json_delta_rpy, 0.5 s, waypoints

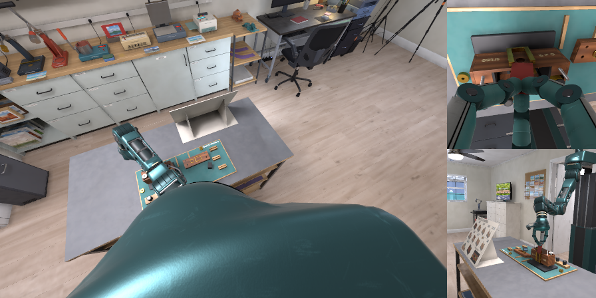R 532 224 165, -10 -18 -98, -42 -88 21, 1, tips 0 -8 151, 6 4 152, -10 6 153. Base. Camera 92 -23 858, 46 -18 -87, -35 -94 0

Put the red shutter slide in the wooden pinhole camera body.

{"arm": {"position": {"x": 0.9, "y": -8.9, "z": -6.0}, "rotation": {"roll": 8.6, "pitch": 0.5, "yaw": -1.0}, "grip": 0.00, "thumb": {"thumb_x": 0.0, "thumb_y": 7.1, "thumb_z": -3.5}, "index": {"index_x": -10.6, "index_y": -6.2, "index_z": -7.0}, "middle": {"middle_x": 13.9, "middle_y": -8.1, "middle_z": -8.7}}}
